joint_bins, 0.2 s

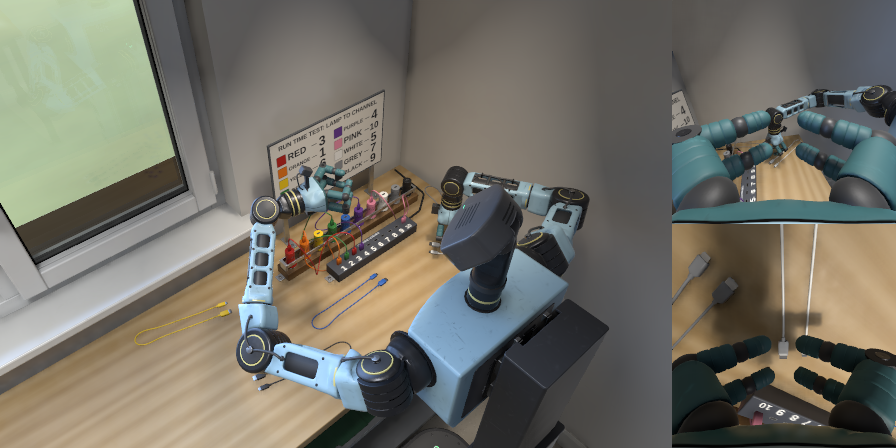R joints 42 73 -51 102 76 -85 -101, 439 -387 49, -1 1 -100, -59 81 1, 20, tips 18 -18 109, 19 18 108, -19 18 108, -19 -17 108. L joints 68 27 -45 85 140 -64 33, 478 -37 437, -23 -97 3, -97 23 0, 23, tips 19 19 109, 19 -20 109, -19 -19 109, -19 20 109. Torso joints 678. Base. Camera -286 624 1294, 56 -44 -70, -64 -77 -2

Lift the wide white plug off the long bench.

127 128 128 127 128 129 128 49 128 128 128 128 128 128 128 128 128 128 128 128 128 128 128 128 128 128 128 50 128 128 128 128 128 128 128 128 128 128 128 128 128 128 128 128
